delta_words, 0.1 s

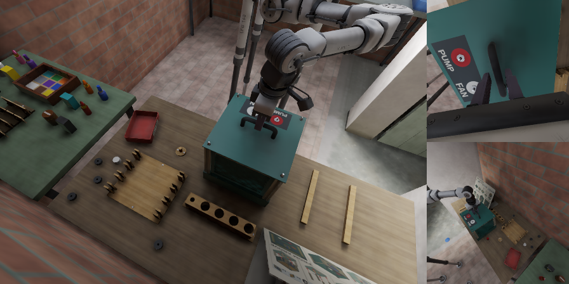R 151 468 375, 0 100 0, -44 0 -90, 27. Base. Camera 748, 3 84 54, 100 -3 0

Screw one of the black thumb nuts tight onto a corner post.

R up 26 tipaway 0
